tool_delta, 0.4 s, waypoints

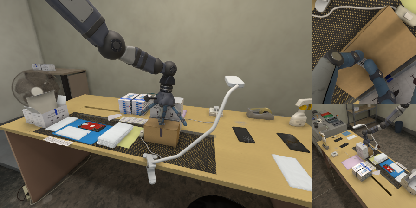R 26 338 645, -13 99 -11, 30 14 94, 6, tips 0 -11 147, 115 0 129, 0 10 146, -114 0 129. Base. Camera 445, 0 36 93, 100 0 0

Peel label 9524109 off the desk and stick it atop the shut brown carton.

R500499504500500500505t500498499i500500500m500503501r500500500 B500500500
